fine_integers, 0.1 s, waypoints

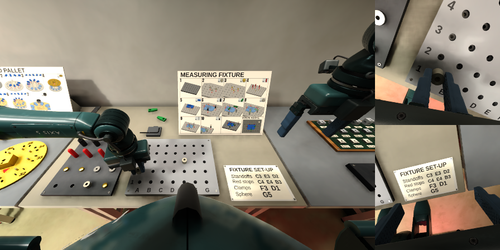R 332 -306 243, 0 0 -100, 0 -100 0, 110. L 314 169 71, -1 0 -100, 26 -97 0, 19. Base. Head 0 44. Camera 111 0 478, 72 0 -69, 0 -100 0
33224,-30617,24265,31373,3,67,11000,31440,16934,7120,-31144,-4075,113,1859,0,0,0,-3,7671

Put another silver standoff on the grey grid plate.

33263,-30587,24254,31419,0,2,11000,32792,7749,6253,-31150,-3968,19,0,-25,4,1,104,7658
